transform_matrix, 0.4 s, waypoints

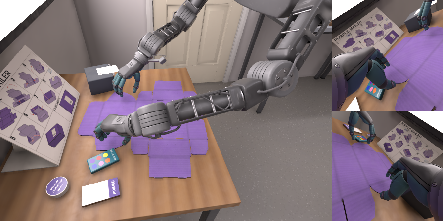R 607 28 766, 22 8 -97, 91 34 23, 52, tips 15 14 124, 21 80 125, 4 80 125, -12 81 122. L 696 257 766, 18 -17 -97, -73 64 -25, 51, tips 15 -14 125, 21 -80 126, 4 -80 125, -12 -81 122. Base. Camera 686 686 1275, -26 -67 -69, -94 34 2
right matrix: -0.347 0.912 0.220 0.607 0.938 0.338 0.079 0.028 -0.002 0.234 -0.972 0.766; gripper: 0.052; thumb: 0.015 0.014 0.124; index: 0.021 0.080 0.125; middle: 0.004 0.080 0.125; ring: -0.012 0.081 0.122
left matrix: -0.661 -0.728 0.183 0.696 -0.751 0.639 -0.167 0.257 0.005 -0.248 -0.969 0.766; gripper: 0.051; thumb: 0.015 -0.014 0.125; index: 0.021 -0.080 0.126; middle: 0.004 -0.080 0.125; ring: -0.012 -0.081 0.122
base: 0.000 0.000 0.000

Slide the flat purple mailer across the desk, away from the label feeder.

right matrix: -0.342 0.914 0.216 0.607 0.940 0.333 0.079 0.034 0.000 0.230 -0.973 0.748; thumb: 0.015 0.013 0.124; index: 0.021 0.081 0.125; ring: -0.013 0.082 0.122
left matrix: -0.655 -0.733 0.181 0.692 -0.755 0.635 -0.163 0.254 0.005 -0.244 -0.970 0.748; gripper: 0.052; middle: 0.004 -0.081 0.125
base: -0.001 0.000 0.000
